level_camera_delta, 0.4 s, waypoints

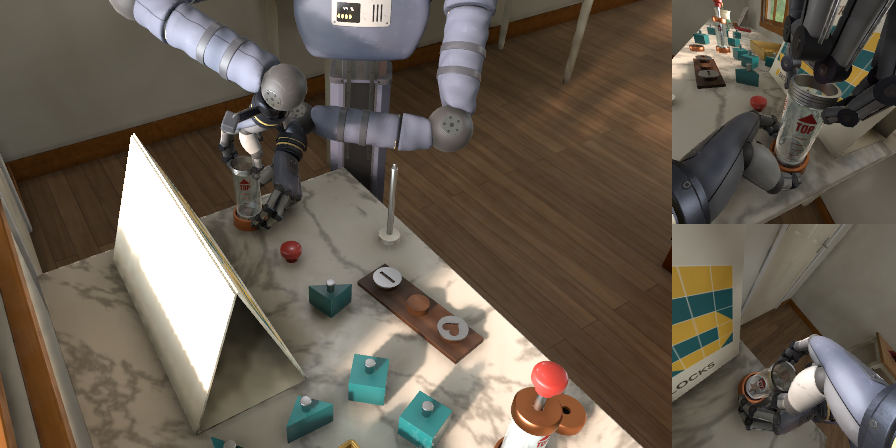R -170 655 928, 0 100 0, -75 0 66, 44, tips 15 17 124, 24 76 125, 6 76 125, -10 40 64, -21 39 58. L -164 768 930, -65 67 -36, -45 5 89, 58, tips 16 -10 124, 24 -84 125, 7 -83 125, -10 -43 56, -22 -42 51. Base. Camera 787, 0 65 76, 100 0 0

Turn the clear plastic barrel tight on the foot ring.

R500500500500556500484t503529492i498484497m499484495r500500496l501501497 L500500500500500500485t501470495i499514499m500515496r500500500l500500500 B500500500
